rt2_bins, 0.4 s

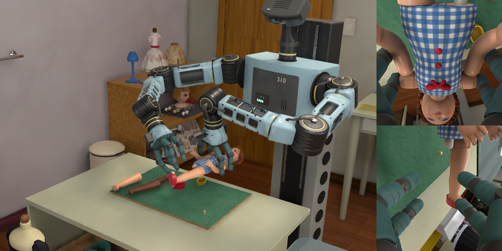R 521 -64 129, 6 75 -65, 10 65 76, 41, tips 19 -28 130, 19 28 131, -19 28 131, -19 -28 131. L 405 2 125, -18 -6 -98, -14 -99 9, 95, tips 19 55 131, 19 -57 131, -19 -54 131, -19 53 131. Base. Camera 1448 972 733, -65 -69 -32, -73 68 2

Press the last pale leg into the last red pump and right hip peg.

0 141 80 121 70 134 141 162 128 128 128 128 128 128 128 128 128 128 128 128 130 144 126 129 127 128 72 128 128 128 128 128 128 128 128 128 128 128 128 128 128 128
